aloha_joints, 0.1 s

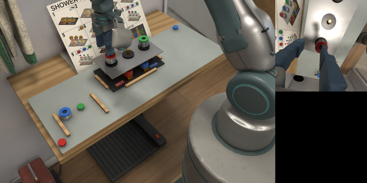R joints -12 34 101 0 45 -80, 572 112 153, -1 0 -100, -100 -3 1, 50. Torso joints 185. Camera -152 469 773, 57 -38 -73, -58 -81 -4
[-0.204, 0.597, 1.770, 0.001, 0.778, -1.401, 0.55, 0.185]

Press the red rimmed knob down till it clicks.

[-0.205, 0.614, 1.774, 0.000, 0.755, -1.401, 0.55, 0.185]
